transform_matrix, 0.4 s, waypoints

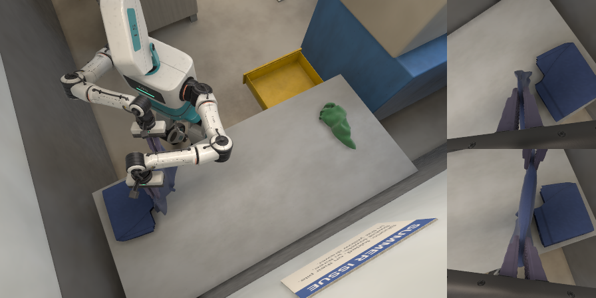R 355 189 1123, 32 20 -93, 51 -86 -1, 11. L 515 286 1120, 22 13 -97, 51 -86 0, 9. Base. Camera 508 635 2154, -28 -18 -94, -49 87 -2
right matrix: 0.798 0.511 0.319 0.355 0.472 -0.859 0.196 0.189 0.374 -0.006 -0.927 1.123; gripper: 0.011
left matrix: 0.831 0.512 0.218 0.515 0.495 -0.859 0.127 0.286 0.252 0.002 -0.968 1.120; gripper: 0.009
base: 0.000 0.000 0.000

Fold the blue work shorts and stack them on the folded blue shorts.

right matrix: 0.798 0.511 0.319 0.354 0.471 -0.860 0.196 0.189 0.374 -0.006 -0.927 1.123; gripper: 0.006
left matrix: 0.831 0.511 0.219 0.515 0.495 -0.860 0.127 0.286 0.253 0.002 -0.967 1.120; gripper: 0.006
